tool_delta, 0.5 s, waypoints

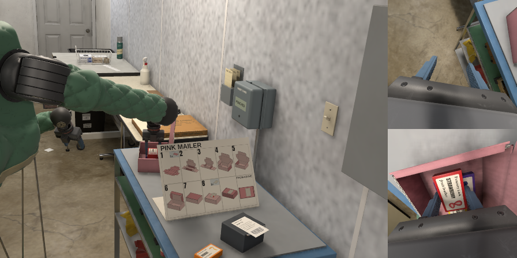R -163 845 2042, 0 100 0, 100 0 8, 53. L -520 752 1858, 10 82 57, 98 2 -20, 70. Base. Camera 893, 2 33 95, 100 -6 0

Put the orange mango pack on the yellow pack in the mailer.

R500500493500500500515 L500500500500500500500 B500500500
